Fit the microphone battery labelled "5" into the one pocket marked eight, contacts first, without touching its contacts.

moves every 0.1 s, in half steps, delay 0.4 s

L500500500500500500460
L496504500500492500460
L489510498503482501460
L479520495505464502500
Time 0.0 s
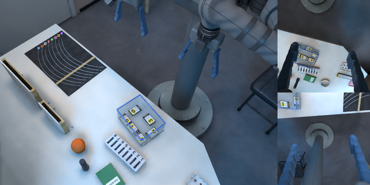C558 R496680442500600500422500563124e447634507 L557683394500600500578500438124e627641354

L468530493508448504500
L460536489508434504460
L453542489510426503460
L453544488510422503460
L453544488511420502460e482562502
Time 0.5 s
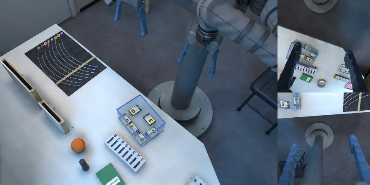C558 R496680442500600500422500563124e447634507 L555685394499600502585501447097e626642353

L453544488511420502460e481564505
L453544488513420501461
L453544488513420500500
L452544490515420499500
L452544490516420496500
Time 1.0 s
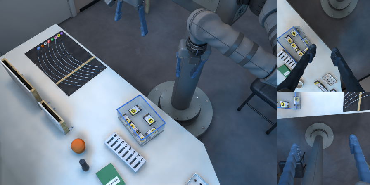C558 R496680442500600500422500563124e447634507 L546693391495600507600505497033e622652353

L451544488516420496500
L453544488516422496500e478564515
L453544488517422494500
L453544489519422493500
L451544488519422493500
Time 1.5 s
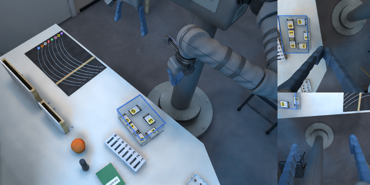C558 R496680442500600500422500563124e447634507 L536702389491599514586501551000e618664355

L451544488518422491500
L452544490518422491500
L451546488519422489500
L451546488521424488500
L448550485521424488500
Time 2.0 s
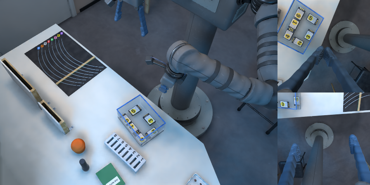C558 R496680442500600500422500563124e447634507 L527711386486597520547489588000e613676358

L444552487523424487500e472536523
L442554487522424485500e470530522
L441554485522426485500
L446550486520436486500
L455542489516448490500e475520518
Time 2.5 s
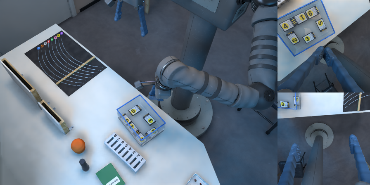C558 R496680442500600500422500563124e447634507 L517720384482595526494473596000e607686363

L469528492510464492500e484506508
L483516495505480496500
hold
hold
hold
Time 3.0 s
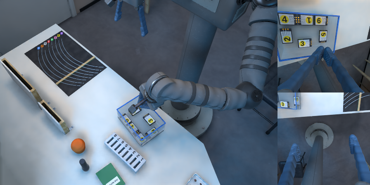C558 R496680442500600500422500563124e447634507 L506730381479593531451462578000e601692367

L499502503
L496514508
L494532513500498500500
L490554519
L486568524
L483578528
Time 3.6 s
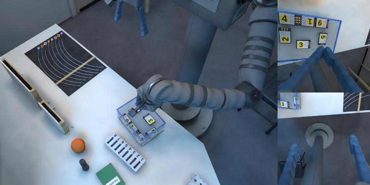C558 R496680442500600500422500563124e447634507 L504732381478592531446462575000e600692368

L483580528
L484572525e496526518
L487560522501498502500e497518514
L490538512
hold
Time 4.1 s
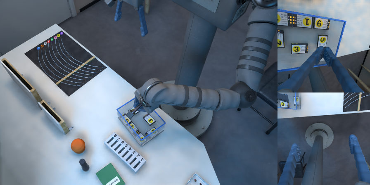C558 R496680442500600500422500563124e447634507 L502743385478592531445462574000e599697371

hold
hold
hold
L499510503
L496520506
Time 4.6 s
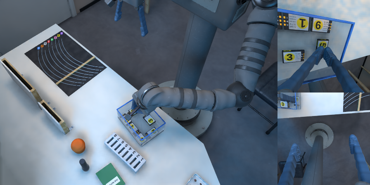C558 R496680442500600500422500563124e447634507 L500753388477592531445461574000e598701374

L493528511
L493530511
L495526508498500501500
L497522503
L500514494
L501508487
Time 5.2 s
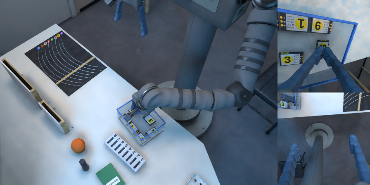C558 R496680442500600500422500563124e447634507 L499756389477592531445461574000e597702375

L504506477
L507506472
L507506468499500498500
L507506468
L508506469
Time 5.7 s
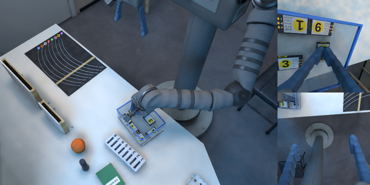C558 R496680442500600500422500563124e447634507 L498758389476592531445461574000e597703376

L507504474
L506496481
L503486490497500499500
L503482497487498500500
L502482499474498499500
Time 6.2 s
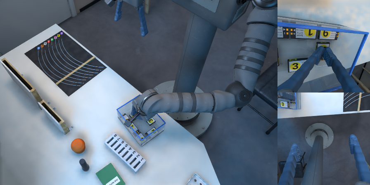C558 R496680442500600500422500563124e447634507 L500758383477592530445462574000e597702375

L503488501463496499500e508480482
L503492501460496500540e502470478
L503498503458496501540e498464477
L503502503458496501540e492462477
L503502501457494499540e482458481
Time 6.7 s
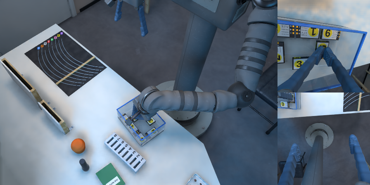C558 R496680442500600500422500563124e447634507 L500756381477595523444468577000e598700373

L503498501460494500540e475456484
L503498501472496500500e479466489
hold
hold
hold
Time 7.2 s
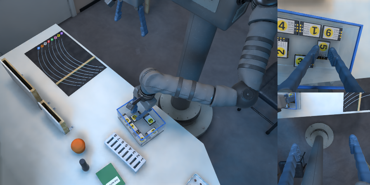C558 R496680442500600500422500563124e447634507 L501756382477597493441492580036e598693369

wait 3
L500502500
L499506498
L497510499e495492498
L497514499e494488496
L499514498e494486496
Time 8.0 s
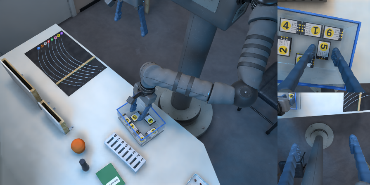C558 R496680442500600500422500563124e447634507 L501756382478596484440500580041e595689367

L499514498e494490496
L502512499e497490497
L500512500e494490496
L500510500e494488496
L500508500e494486496
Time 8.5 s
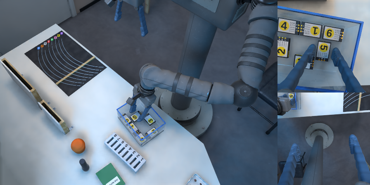C558 R496680442500600500422500563124e447634507 L501758382478596484440500580041e595688367

L500500500e501504502
hold
hold
hold
hold
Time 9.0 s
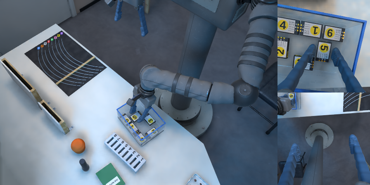C558 R496680442500600500422500563124e447634507 L501759382478596484440500580041e594685366

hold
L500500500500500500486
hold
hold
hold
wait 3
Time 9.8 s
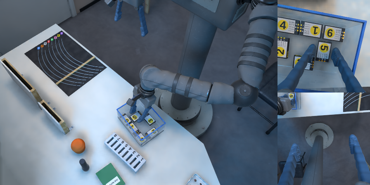C558 R496680442500600500422500563124e447634507 L501759382478596484440500580041e594687367

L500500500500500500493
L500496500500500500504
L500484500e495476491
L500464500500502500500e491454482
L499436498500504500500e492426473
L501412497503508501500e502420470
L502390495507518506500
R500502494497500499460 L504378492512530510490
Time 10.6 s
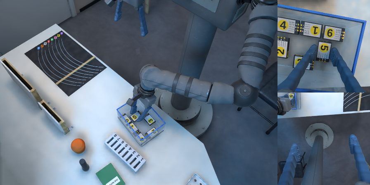C558 R496680442500600500422500563124e447634507 L501759382478596484440500580033e594686366

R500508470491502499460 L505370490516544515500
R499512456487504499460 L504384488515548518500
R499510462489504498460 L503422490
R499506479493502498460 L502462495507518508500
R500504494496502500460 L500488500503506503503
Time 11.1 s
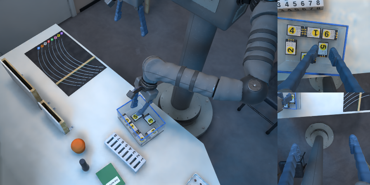C558 R496680442500600500422500563124e447634507 L501741381474596488447496585027e596672360

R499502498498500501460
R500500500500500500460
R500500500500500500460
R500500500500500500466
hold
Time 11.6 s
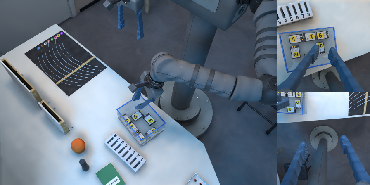C558 R495682436501600493423505564084e447637506 L502726380465594501467487593025e605666357

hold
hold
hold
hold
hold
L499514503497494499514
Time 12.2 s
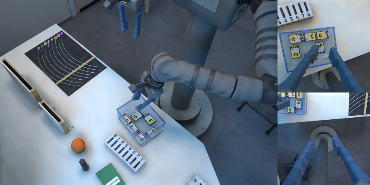C558 R495682436501600493423505564044e447637506 L502726380465594501467486593028e605666357

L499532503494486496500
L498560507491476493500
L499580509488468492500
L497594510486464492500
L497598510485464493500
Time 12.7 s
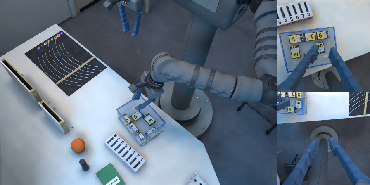C558 R495682436501600493423505564027e447637506 L502727380465594501466487593028e605667357

L498592507487470494500
L498582507490478497500e469532520
L500566504e480518514
L501550502e488508507
L500530500
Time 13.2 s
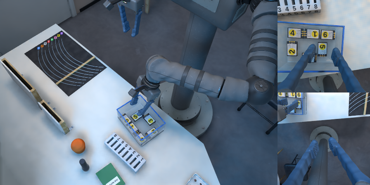C558 R495682436501600493423505564027e447637506 L501742381471595487447496585042e598673360

hold
hold
hold
L500500500
hold
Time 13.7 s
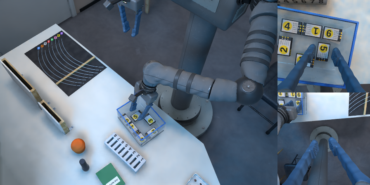C558 R495682436501600493423505564027e447637506 L501755382474595480439500580042e593677363

L500502500
L500506500500498500500
L500510500
L500512500
L500514500
L500514500
L498514501
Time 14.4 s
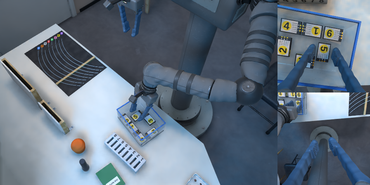C558 R495682436501600493423505564027e447637506 L501756382474595480439500579042e594677363

L498512501
L500510500
L500508500
L500500500
hold
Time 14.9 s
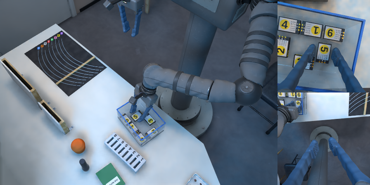C558 R495682436501600493423505564027e447637506 L501759382474595480439500579042e593679363

hold
hold
hold
hold
hold
L500502500500500500486
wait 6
L500502500500500500493
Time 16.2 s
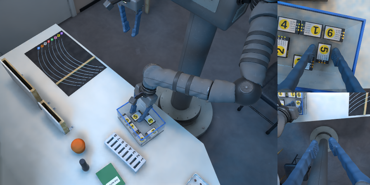C558 R495682436501600493423505564027e447637506 L501759382474595480439500579035e593679364

L500500500500500500504
L500488500
L500470500
L499440498500502500500
L499416498503506501500
L500392496506516504500
L502376493510530509500
L505366490514544514500
R500502496 L506368487516554522500
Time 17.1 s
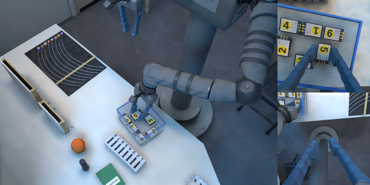C558 R495682436501600493423505564027e447637506 L501755382474594480439500579033e593677363

R499508475491502499500 L505386485518560525500
R497516446482506496500 L506410487517562530500
R495524412470510494500 L503438486517562534500
R495532387462512490500 L504460488514562538500
R493536371457514488500 L503476486513560540500
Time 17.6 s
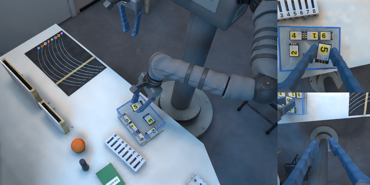C558 R495682436501600493423505564027e447637506 L502732380465593492457491590033e603666357

R492538362455514487500e509594478 L503482486510558543500
R493538360452514486500 L505484485508556546500
R495538359452514486500 L506486487508554550500
R495540363452514486500 L507486485507552553500
R499544370454512485500 L506486487506548556500
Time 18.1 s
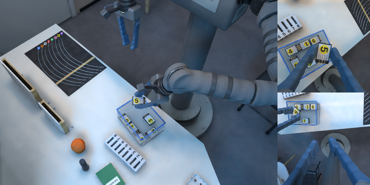C558 R495687419505597475428521566027e447646502 L503719378448583521502477597033e620667355

R511552390457510486500 L505484485504546558500
R520556410462510489500e535608491 L506484487504542556500
R527556435469508490500e535598496 L505484490502536552500
R528548454476506492500 L505488492501528544500
R520534473 L504492494501518532500
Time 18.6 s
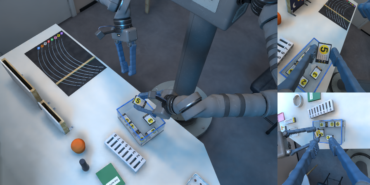C558 R494695391511584446437548562027e450666497 L504716375436561547545480587033e628675358

hold
hold
hold
hold
hold
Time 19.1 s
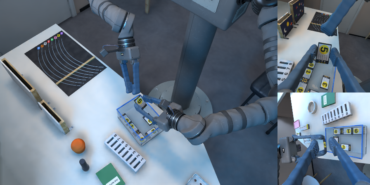C558 R498705378513571430444563554027e457683496 L505713373433538563568498573033e627684361

R505508496
R511516490498502501500
R516524486
R520526484498502501500
R516526486499502503500
R514522486499502503474
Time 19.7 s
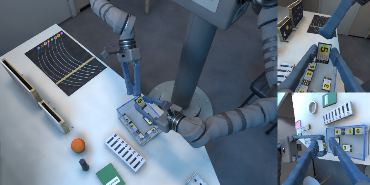C558 R499706377513570429444564553027e457684496 L505713373433536565569500572033e627685361

R507514491
R505508496500500500500
hold
hold
R500500500
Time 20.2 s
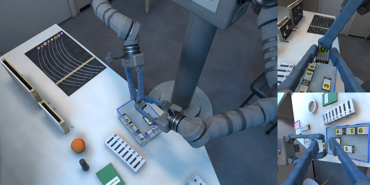C558 R502710374511569429444564553027e460687494 L505713373433536565569500572033e627685361

L500498500500500500528
hold
hold
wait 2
L500502500
L501500497
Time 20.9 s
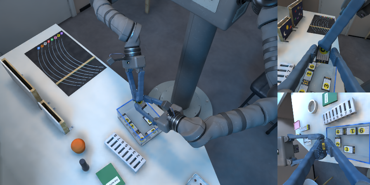C558 R503711374511569428444564553006e460688493 L505713373433536564569500572033e627685361

L514494486
L530486472
R493498498501500502500 L549478454
R482498496505500507500 L567474444
R464508483513502517500 L583474435
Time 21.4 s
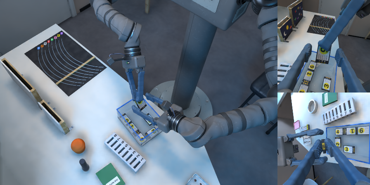C558 R503711374511569429444564553006e460688493 L505713373433536565569500572061e627685361

R448524468522502524500 L595478435
R435540450531502533500 L595484439
R421554437539502541500e526408397 L585488447
R417562430544500544500e543394380 L558494466
R414564427544500545500e564398374
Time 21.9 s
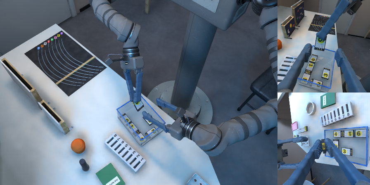C558 R499712372508572431441559555006e460685492 L517708363432536564569500572061e634681360

R416566433540500541500
R424566438537500536500
R437570451529500528500e596480407
R454568462520500520500e588498427
R467560474511500513500
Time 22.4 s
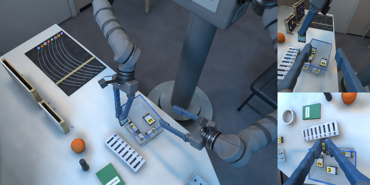C558 R484724359486587453430525567006e466669472 L530706355432536564569500572061e643677360

R479550484507500508500
R490534491
hold
hold
hold
